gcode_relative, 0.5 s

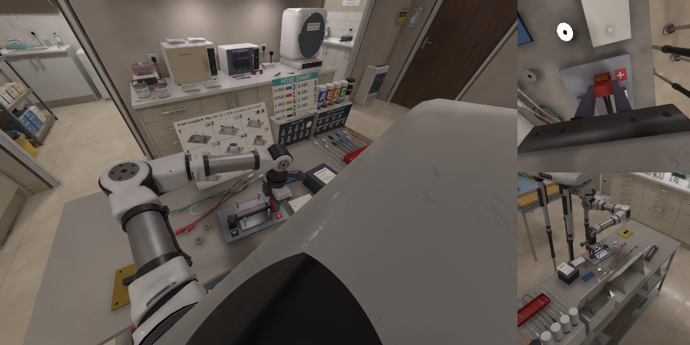R 475 -366 56, 0 0 -100, -94 33 0, 30. Base. Camera 230 -56 596, 53 -49 -69, -68 -73 0

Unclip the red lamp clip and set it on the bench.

G91 G1 X2.6 Y-4.0 Z23.0 A0.0 B0.0 C0.0 S18.8
